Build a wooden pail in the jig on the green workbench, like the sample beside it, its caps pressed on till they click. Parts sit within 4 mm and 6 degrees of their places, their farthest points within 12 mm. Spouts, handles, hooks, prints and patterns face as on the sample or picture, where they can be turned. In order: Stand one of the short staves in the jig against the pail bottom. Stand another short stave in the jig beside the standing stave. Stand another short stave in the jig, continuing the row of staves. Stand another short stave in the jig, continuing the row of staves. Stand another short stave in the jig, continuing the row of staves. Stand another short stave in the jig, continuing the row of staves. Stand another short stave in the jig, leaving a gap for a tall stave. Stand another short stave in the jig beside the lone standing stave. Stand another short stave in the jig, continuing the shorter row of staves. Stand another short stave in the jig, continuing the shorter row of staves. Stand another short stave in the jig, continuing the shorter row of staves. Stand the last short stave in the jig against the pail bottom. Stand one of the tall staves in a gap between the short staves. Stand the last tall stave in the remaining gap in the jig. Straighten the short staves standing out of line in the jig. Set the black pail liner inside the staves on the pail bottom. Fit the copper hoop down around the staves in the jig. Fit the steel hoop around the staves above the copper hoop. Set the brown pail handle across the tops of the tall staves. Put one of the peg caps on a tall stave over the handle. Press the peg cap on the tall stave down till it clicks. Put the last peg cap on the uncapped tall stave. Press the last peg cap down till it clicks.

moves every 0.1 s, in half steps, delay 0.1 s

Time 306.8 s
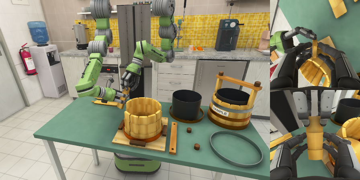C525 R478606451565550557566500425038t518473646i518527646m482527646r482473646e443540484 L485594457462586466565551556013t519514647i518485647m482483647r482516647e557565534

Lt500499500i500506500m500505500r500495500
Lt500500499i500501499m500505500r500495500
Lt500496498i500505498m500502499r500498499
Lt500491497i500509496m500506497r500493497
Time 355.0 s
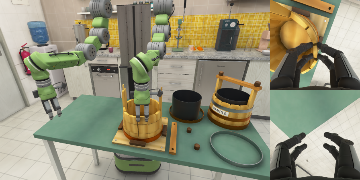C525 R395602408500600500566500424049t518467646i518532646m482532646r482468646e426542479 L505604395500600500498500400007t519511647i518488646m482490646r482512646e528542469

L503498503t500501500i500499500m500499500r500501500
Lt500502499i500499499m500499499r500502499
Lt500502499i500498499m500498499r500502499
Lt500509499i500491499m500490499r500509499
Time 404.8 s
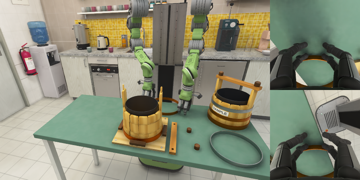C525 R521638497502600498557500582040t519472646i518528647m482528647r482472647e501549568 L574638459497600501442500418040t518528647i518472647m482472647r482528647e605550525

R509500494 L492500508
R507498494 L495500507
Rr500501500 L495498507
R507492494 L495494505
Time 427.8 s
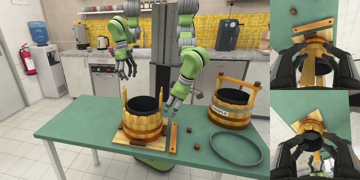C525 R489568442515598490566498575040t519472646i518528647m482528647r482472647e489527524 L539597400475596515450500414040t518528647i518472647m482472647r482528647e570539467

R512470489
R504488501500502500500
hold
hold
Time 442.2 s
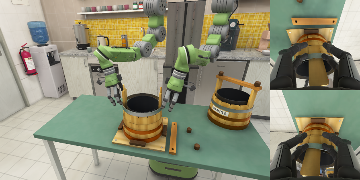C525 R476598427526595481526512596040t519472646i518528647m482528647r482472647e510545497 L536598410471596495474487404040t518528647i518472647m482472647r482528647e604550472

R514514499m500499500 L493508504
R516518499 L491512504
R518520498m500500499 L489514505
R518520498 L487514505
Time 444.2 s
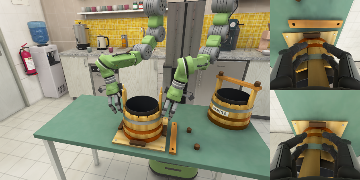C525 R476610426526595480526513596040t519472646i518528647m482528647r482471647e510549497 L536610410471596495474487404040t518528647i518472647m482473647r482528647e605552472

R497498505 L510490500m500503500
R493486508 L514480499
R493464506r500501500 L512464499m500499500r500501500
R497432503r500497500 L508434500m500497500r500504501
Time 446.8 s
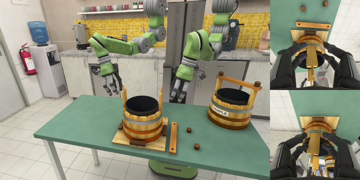C525 R471584428527594480526513596040t519472646i518528647m482528646r482472646e507538496 L545583406472596495485490402045t518531647i518469647m482470647r482531647e606546469

L579524433518436490500
L573530441516430488500
L553536460514430489500
R503496503 L524548487512430489500
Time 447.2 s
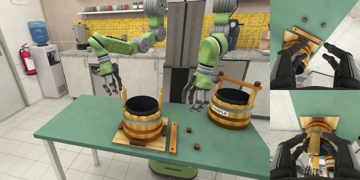C525 R471584428527594480526513596040t519472646i518528647m482528646r482472646e507538496 L561589392480598497528503404046t518531647i518469647m482470647r482531647e608544461

L494556511512432487500
L469566536510432488500
L447572555508432488500
L437574565506436489500
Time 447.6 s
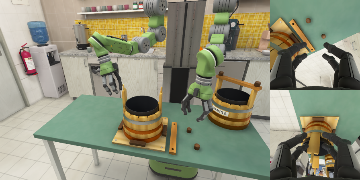C525 R471583428527594480526513596040t519472646i518528647m482528646r482472646e507538496 L561601393490600498571506430046t518531647i518469647m482470647r482531647e606547461

L438568563504442491500
L450562554503452493500
L465560538501466496500
L480556523500480498500
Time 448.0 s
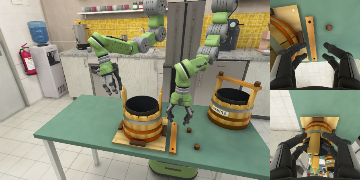C525 R471583428527594480526513596040t519472646i518528647m482528646r482472646e507538496 L548616405499600500594501465046t518531647i518469647m482469647r482531647e599551465

L492552512500490500500
L501536504
L504516501
hold
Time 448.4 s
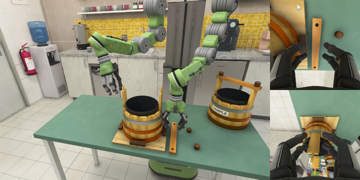C525 R471583428527594480526513596040t519472646i518528647m482528646r482472646e507538496 L546627408501600500597499475046t518531647i518469647m482469647r482531647e597552465

L502498502
hold
L502506498
L502520489500502500500
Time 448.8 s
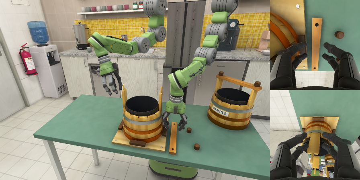C525 R471583428527594480526513596040t519472646i518528647m482528646r482472646e507538496 L546627408500600500597500475046t518531647i518469647m482469647r482531647e597552465

L503530487500504500500
L504538491
L503538497
L502532502500500502500
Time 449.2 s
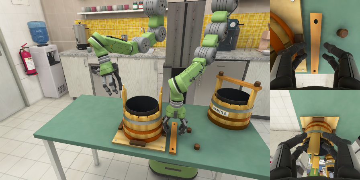C525 R471583428527594480526513596040t519472646i518528647m482528646r482472646e507538496 L546633406500600500596500473044t518531647i518470646m482471646r482531647e595550462

L501528506i500495501m500494501
Li500492502m500491502
Li500490502m500489502
Li500489503m500487502
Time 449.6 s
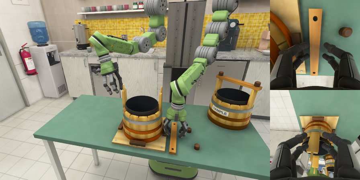C525 R472583429527594480526513596040t519472646i518528647m482528646r482472646e507538495 L546635405497600500596503473039t518531647i518476645m482477645r482531647e595550460

Li500487503m500486502
L502512508t500498500i500496502m500496502r500498500
L504498507t500495499i500503500m500503500r500493499
L500488502t500491498i500509498m500509498r500488497
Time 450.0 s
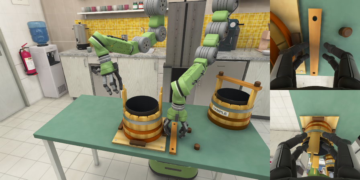C525 R472583428527594480526513596040t519472646i518528647m482528646r482472646e507538495 L546635405497600500596503473040t518531647i518475646m482475645r482531647e596550461

L498480492t500490497i500513497m500512497r500485496
L494478473t500501500i500496501m500495501r500502500
L492490453r500506502
L487496443t500505502
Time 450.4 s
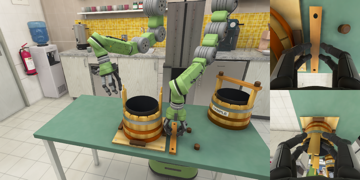C525 R471584428527594480526513596040t519472646i518528647m482528646r482472646e507538496 L545633402499600500596501473022t518522645i518483644m482484644r482518644e594549459

L487498450t500502501m500495501
L492498463
L496496482
hold
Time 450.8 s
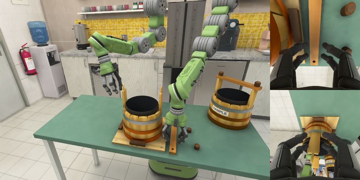C525 R471583428527594480526513596040t519472646i518528647m482528646r482472646e507538496 L543633392500600501596500473037t518527646i518474646m482473646r482526646e585533445

hold
L505492503
hold
R502502500 L504498501e503506503
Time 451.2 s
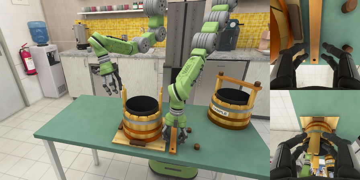C525 R471583428527594480526513596040t519472646i518528647m482528646r482472646e507538496 L542633391500600500596500473037t518527646i518474646m482473646r482526646e584530443

R502504500 L502502502e500504500
L502502502e502512502
Le509532512
Re497506497 Le514546517
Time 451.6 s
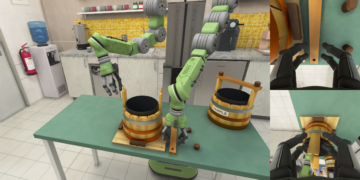C525 R471584428527594480526513596040t519472646i518528647m482528646r482472646e507539496 L542633390500600500596500473037t518527646i518474646m482473646r482526646e584532443

Re497508497 Le512544516
Re495510495 Le509538512
Re495510495 Le506534509
Re495508495 Le506532507
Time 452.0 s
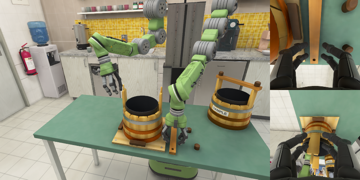C525 R471584428527594480526513596040t519472646i518528647m482528646r482472646e507540496 L542633391500600500596500473037t518527646i518474646m482473646r482526646e587542447

Re495508495 Le503530505
Re497508497 Le503526505
Re497508497 Le503524503
Re497508497 Le500522502
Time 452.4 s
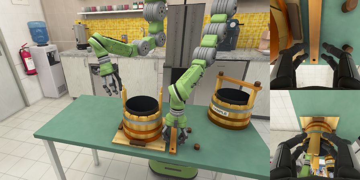C525 R471584428527594480526513596040t519472646i518528647m482528646r482472646e507542495 L542633391500600500596500473037t518527646i518474646m482473646r482526646e589549449

Re495508495 Le500518502
Re495506495 Le500514500
Re497506497 Le500512498
Re497504497 L502500502e500510498
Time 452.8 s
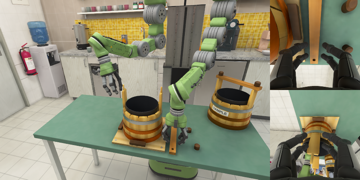C525 R471584428527594480526513596040t519472646i518528647m482528646r482472646e506544495 L542633391500600500596500473037t518527646i518474646m482473646r482526646e590554450

Re497502497 Le498506498
R502500502 L503500503
hold
hold
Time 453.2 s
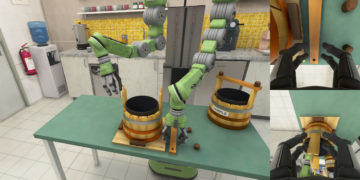C525 R471584428527594480526513596040t519472646i518528647m482528646r482472646e506544495 L542633391500600500596500473037t518527646i518474646m482473646r482526646e590556450

hold
L503508503
L505518503
L505522503
L504518501498500500500
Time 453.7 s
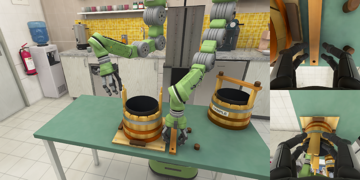C525 R471584428527594480526513596040t519472646i518528647m482528646r482472646e506544495 L542635391500600500596500473037t518527646i518474646m482473646r482526646e590556450

hold
L503502503
hold
hold
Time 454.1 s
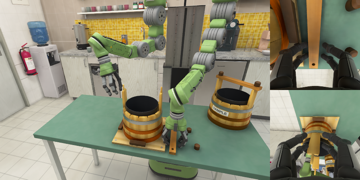C525 R471584428527594480526513596040t519472646i518528647m482528646r482472646e506544495 L543638391500600500596500473037t518527646i518474646m482474646r482526646e589556450

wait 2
L502496502
L500494502m500498501
hold
L502496502m500499500
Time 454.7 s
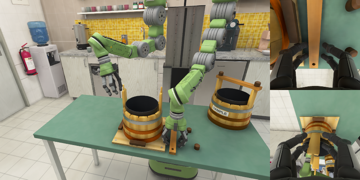C525 R471584428527594480526513596040t519472646i518528647m482528646r482472646e506544495 L542638391500600500596500473037t518527646i518474646m482473647r482526646e589556450

hold
hold
L502502502t500496500i500504500m500504500r500497500
L502504502t500495500i500505500m500505500r500496500
Lr500496500
